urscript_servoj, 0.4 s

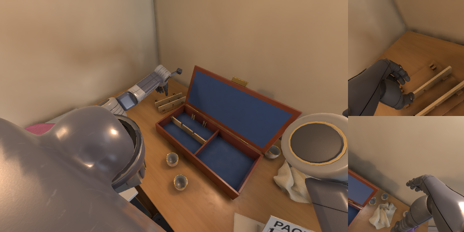R joints -34 105 26 60 -51 -116 -10, 558 -81 1311, 0 0 -100, 100 0 0, 96, tips 15 -12 123, 21 106 124, 4 106 125, -13 107 122, -28 104 102. L joints 68 67 -74 60 34 -65 65, 552 605 883, 15 -6 -99, -37 -93 0, 27, tips 15 -26 124, 21 -67 125, 4 -68 125, -13 -68 122, -28 -71 109. Torso joints 570. Base. Head 45 47. Camera 90 59 1430, 48 48 -74, 71 -70 0
servoj([-0.5951, 1.8338, 0.4547, 1.0408, -0.8870, -2.0166, -0.1711]) # right
rq_move(0) # right
set_thumb([0.015, -0.012, 0.123]) # right
set_index([0.021, 0.106, 0.124]) # right
set_middle([0.004, 0.106, 0.125]) # right
set_ring([-0.013, 0.107, 0.122]) # right
set_little([-0.028, 0.104, 0.102]) # right
servoj([1.1887, 1.1723, -1.2830, 1.0455, 0.5974, -1.1366, 1.1394]) # left
rq_move(184) # left
set_thumb([0.015, -0.026, 0.124]) # left
set_index([0.021, -0.067, 0.125]) # left
set_middle([0.004, -0.068, 0.125]) # left
set_ring([-0.013, -0.068, 0.122]) # left
set_little([-0.028, -0.071, 0.109]) # left
set_torso([0.570])
set_base([0.000, 0.000, 0.0000])
set_head([0.7890, 0.8252])

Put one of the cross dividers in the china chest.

servoj([-0.5948, 1.8340, 0.4551, 1.0398, -0.8868, -2.0160, -0.1707]) # right
servoj([1.1844, 1.1413, -1.2928, 1.0368, 0.5538, -1.1135, 1.1789]) # left
set_middle([0.003, -0.068, 0.125]) # left
set_base([0.000, 0.000, -0.0002])
set_head([0.7872, 0.8248])
